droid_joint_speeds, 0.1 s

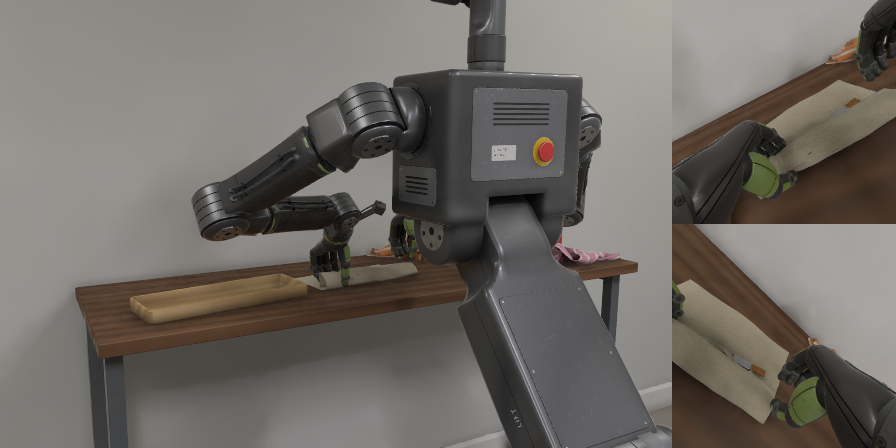R joints 40 39 -53 114 28 -79 49, 479 -142 53, -1 0 -100, 99 14 -1, 29, tips 15 26 124, 21 68 125, 4 70 125, -13 70 121, -27 72 109. L joints 52 39 -85 118 15 -70 93, 439 62 18, 7 -24 -97, -100 -2 -7, 21, tips 16 -32 124, 21 -72 125, 4 -63 126, -13 -63 121, -28 -65 109. Torso joints 405. Base. Camera -835 729 376, 88 -45 -16, -46 -89 0

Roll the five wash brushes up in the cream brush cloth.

[-0.11, -0.05, -0.06, -0.14, -0.14, 0.17, 0.01, 0.79, 0.000, -0.017, 0.000, 0.000, 0.017, 0.000, 0.000, 0.000, 0.000, 0.000, 0.000, 0.000, 0.000, 0.000, 0.000, 0.00, 0.00, 0.00, 0.00, 0.00, 0.00, 0.00, 0.93, 0.000, 0.000, 0.000, 0.000, 0.000, 0.000, 0.000, 0.000, 0.000, 0.000, 0.000, 0.000, 0.000, 0.000, 0.000, 0.000, 0.000, 0.000, 0.00]
